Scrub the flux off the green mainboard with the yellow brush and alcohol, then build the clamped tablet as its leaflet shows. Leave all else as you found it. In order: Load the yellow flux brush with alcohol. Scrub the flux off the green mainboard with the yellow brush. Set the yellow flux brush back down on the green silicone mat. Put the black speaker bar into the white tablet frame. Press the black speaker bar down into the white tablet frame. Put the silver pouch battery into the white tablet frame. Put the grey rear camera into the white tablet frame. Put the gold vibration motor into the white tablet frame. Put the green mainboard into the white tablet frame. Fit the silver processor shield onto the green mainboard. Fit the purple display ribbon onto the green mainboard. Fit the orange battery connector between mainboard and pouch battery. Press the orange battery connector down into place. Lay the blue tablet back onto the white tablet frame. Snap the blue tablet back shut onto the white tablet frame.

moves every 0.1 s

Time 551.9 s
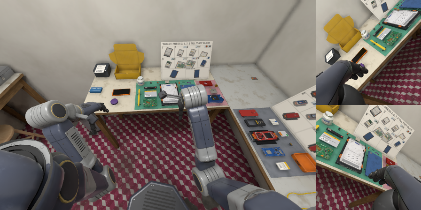C551 R532620343500600500517500598096t515488623i521606624m504606625r487607622l472604602e548624267 L436620324500600500483500402096t515512623i521394624m504394625r487393622l472396602e450632264

R501499499 L501499499
hold
Li501500500r500511501l500502501
R500500499 Li502500500m501500500r500542494l502524507
Li502500500m502500500r502563467l506554496
Lr503551448l507561468
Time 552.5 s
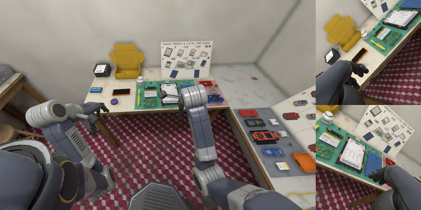C551 R531620343500600500517500598096t515488623i521606624m504606625r487607622l472604602e548624267 L436620324500600500483500402096t515512623i523395624m505394625r488437613l474423609e450632264

Ll505539455
Ll501511465
Ll500500486
Lr500499495l501500495
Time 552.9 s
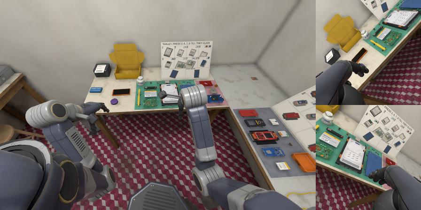C551 R531620343500600500517500598096t515488623i521606624m504606625r487607622l472604602e548624267 L436620324500600500483500402096t515512623i523394624m506394625r490461571l478462563e450632264

Rm500498500 Ll501499496
Ri498500500m500481499r500489501l500498501 Lr500500498l501500498
Ri496500500m500456485r500458494l502476507 Lr500500499l500499499
Ri495500500m502445462r502437467l506446496
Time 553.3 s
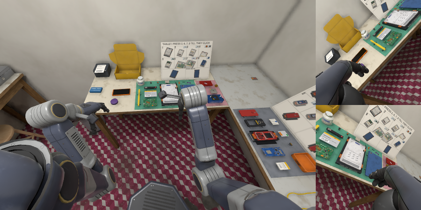C551 R531620343500600500517500598092t515488623i519606624m504584623r487590622l472598605e548624267 L436620324500600500483500402096t515512623i523394624m506394625r490460567l479462560e450632264

Rm502459456r503449447l507439468
Ri498500500m502482469r502477457l505461455
Rl501489465
Rm500499494r500500496l500500486
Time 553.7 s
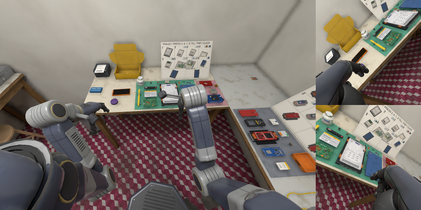C551 R531620343500600500517500598071t515488623i516605624m506543579r490539571l479538566e548624267 L436620324500600500483500402096t515512623i523394624m506394625r490460566l479461560e450632264

Rt500501500i500499500m500500495r500501495l500501493 Lt500499500i501502501m500501500
R506502496500497500500t500509501i500491501 L506501498t500491501i500512501m500509500
R514506491500491500500t500513501i500489501 L516503498t500488501i500514501m500512500
R524511485500485500500t500514499i500485495 L529504497t500486501i500512500m500512500
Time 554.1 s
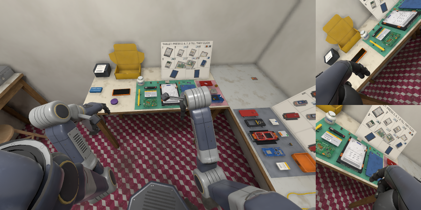C551 R534621341500600500511500599059t515496624i516597625m506543574r490540566l478539559e550626265 L439621324500600500483500402086t515505624i523406626m506402625r490460566l479461560e451632262

R533516481500480501500t500512493i500486489 L539506497t500489500i500510499m500512500
R538519479500476501500t500513486i500486483 L545508496t500490500i500511500m500512500
R539520477500474500500t501511485i501489488 L548508496t500488500i500512500m500512500
R540521477500474500500t501512489i501490494 L549508497t500488500i500512500m500512500
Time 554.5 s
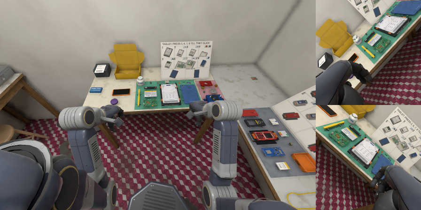C551 R549629333500600500476500597032t516513612i516578609m506543574r490540566l478539559e556630253 L457624324500600500483500402058t515490624i523419625m506417625r490460566l479461560e453633252

R540521477500474500500t501507496i500501500 L548509498t500489500i500512500m500512500
R539521477500473500500t500507497i501495498m500500499r500500498l501501499 L545509498t500490500i500505500m500511500
R539520477500473500500t500503499i500496499m500500501r501500500l501500500 L542507497t500492500i500505500m500505500
R538519478500474500500t500502499m500500501r500500501 L534506497t500497500m500504500
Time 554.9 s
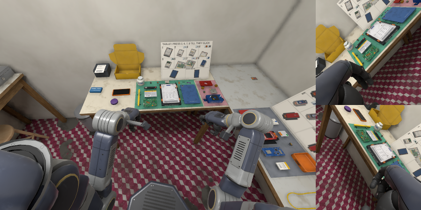C550 R565637324500600500444500583022t517521607i517573607m506543574r490540565l479539559e560631248 L475628323500600500483500402035t515479625i523429625m506429625r490460566l479461560e452633249

R535518480500476500500t500501500i500498501r500500501l500500501 L524504498i500501500m501501500
R528514484500481500500 L513502499t500494499i500503500m500505499r500500499l500500499
R519509488500487499500t500502499i500497499m500500499 L504500499t500499500i501500500m500501500
R510505493500492499500t501509497i502489496m500500497r500500497l500500498 Lt500493499i500504499m500503499l500500499
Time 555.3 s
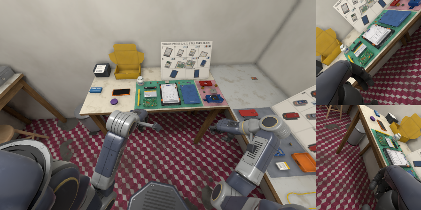C551 R579645316499600500421499561018t516523606i517570608m506543575r490540566l479539560e563630251 L484629323500600500483500401027t515474624i523432625m506433625r490460566l479461560e451633251

R503502497t501500500i500499500m500501500r500500499l501500500 Lt500501500i500499500m500498500r500500501l500500501
Rt500499501i499503501m500500501l500500501 L499500499i500499500r500500501
Rt500496502i499506502r500500501l500500501
Rr500500501
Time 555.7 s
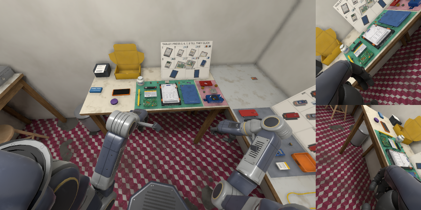C551 R581646315500600500418500557016t517525606i517569607m506543574r490540565l479539560e564630251 L485629323500600500483500402027t515474624i524432625m506432625r490460566l479461560e451633250

Ll500500499
hold
L499499498
R499499498
hold
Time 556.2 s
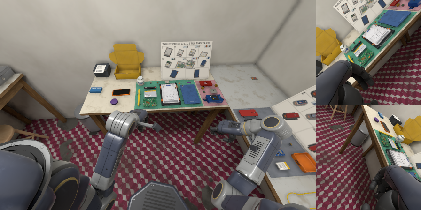C551 R581646315500600500418500557017t517524607i517569608m506543574r490540566l479539560e564630251 L484629322500600500483500402028t515474624i524432625m506431625r490460566l478461559e451633250

R500499499
hold
hold
B505499502
B513499505
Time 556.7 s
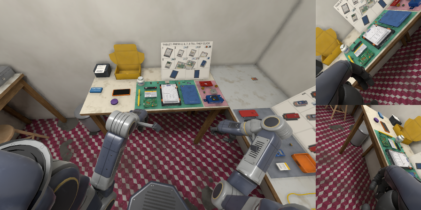C550 R581645316500600500418500557017t517524607i517569608m506543574r490540566l479539560e564630252 L485629323500600500483500402028t515474624i524432625m506431625r490460566l478461559e452633251

B521498508
L500501503500500500500 B528497510
B536496513
B542495516
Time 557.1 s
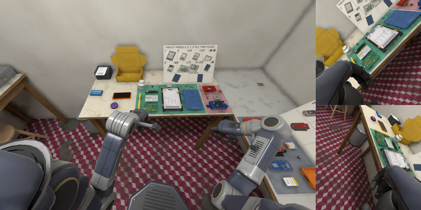C550 R581645316500600500418500557017t517524607i517569608m506543574r490540566l479539560e564630250 L484629323500600500483500402028t515474624i524432625m506431625r490460566l478461559e451633249

B547494518
B552494519
B556495520
B558495521
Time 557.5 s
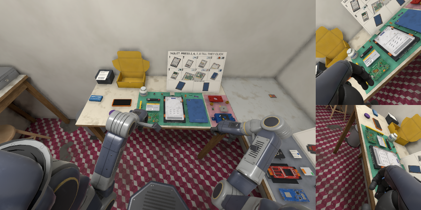C550 R581646316500600500418500557017t517524607i517569608m506543574r490540566l479539560e563630248 L484629323500600500483500402028t515474624i524432625m506431625r490460566l478461559e450633248

B559494522
B559494523
B558494522
B556494521
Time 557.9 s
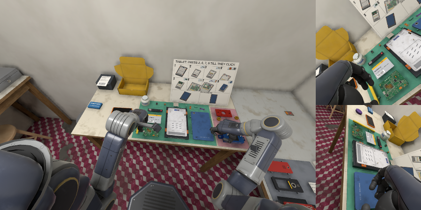C551 R581646315500600500418500557017t517524607i517569608m506543574r490540566l479539560e563630248 L484629322500600500483500402028t515474624i524432625m506431625r490460566l478461559e450633247

B553494519
B548495518
B543496516
B537496514
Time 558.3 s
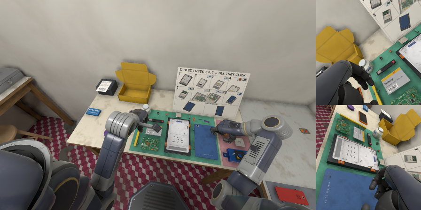C551 R581646315500600500418500557017t517524607i517569608m506543574r490540566l479539560e563630251 L484629322500600500483500402028t515474624i524432625m506431625r490460566l478461559e451633249

B529496511
B521497508
B514498505
hold
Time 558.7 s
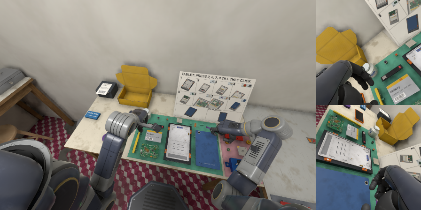C551 R581646315500600500418500557017t517524607i517569608m506543574r490540566l479539560e563630250 L484629322500600500483500402028t515474624i524432625m506431625r490460566l478461559e451633249

hold
hold
hold
hold
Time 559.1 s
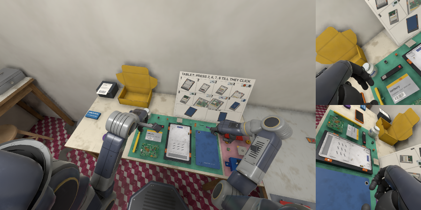C550 R581645315500600500418500557017t517524607i517569608m506543574r490540566l479539560e564630252 L484629322500600500483500402028t515474624i524432625m506431625r490460566l478461559e451633250

hold
hold
hold
hold
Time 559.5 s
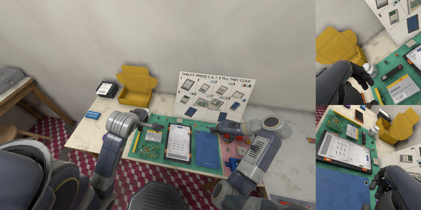C551 R581646315500600500418500557017t517524607i517569608m506543574r490540566l479539560e564630251 L484629322500600500483500402028t515474624i524432625m506431625r490460566l478461559e451633250

L498503498501493499500
L496507499501486498500
L494511498501479496500
L492514497502473495500
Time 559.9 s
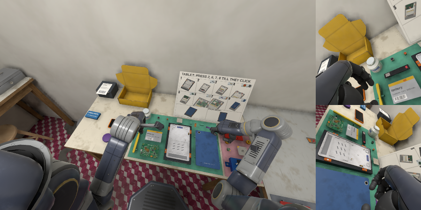C551 R581646315500600500418500557017t517524607i517569608m506543574r490540566l479539560e564630251 L483633322504600502508502400028t515474624i524432625m506431625r490460566l478461559e450632245

L492515497503470495500
L492516497502468495500
L492516498502467495500
L492516499502468495500
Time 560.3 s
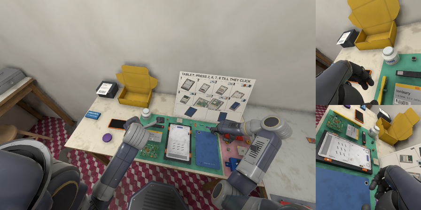C550 R581646315500600500418500557017t517524607i517569608m506543574r490540566l479539560e564630252 L479640322509599509554503416028t515474624i524432625m506431625r490460566l478461559e448632241

L494514500502470495500
L495512501502473495500
L496510502502479496500
L496510503501484498500
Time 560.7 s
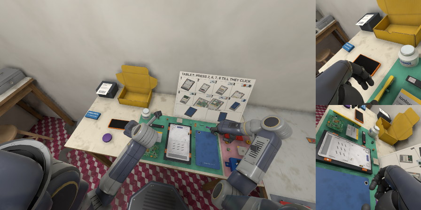C551 R581646315500600500418500557017t517524607i517569608m506543574r490540566l479539560e564630251 L477645323511598516581500441028t515474624i524432625m506431625r490460566l478461559e449632245

L495515507502484499500
L494521513503482499500
L495525520503479498500
L496526524503478498500
